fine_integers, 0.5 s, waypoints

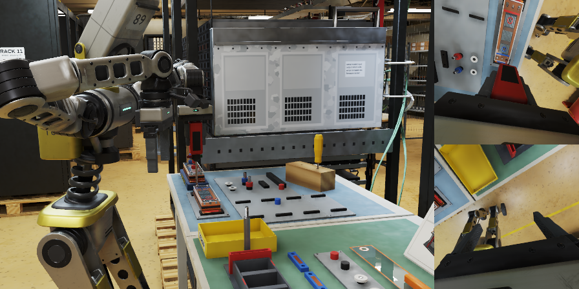R 272 -297 230, 0 0 -100, 0 -100 0, 110. L 283 188 190, 0 0 -100, -96 -28 0, 42. Base. Camera 484 -1194 424, -9 98 -17, 100 9 -2
27152,-29693,22995,-31411,26,-20,11000,28283,18805,19044,-25104,18871,62,4183,0,0,0

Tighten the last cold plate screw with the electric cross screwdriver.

27232,-29656,23025,-31417,27,-8,11000,28317,18901,18317,-25092,18889,50,3197,0,-2,-2
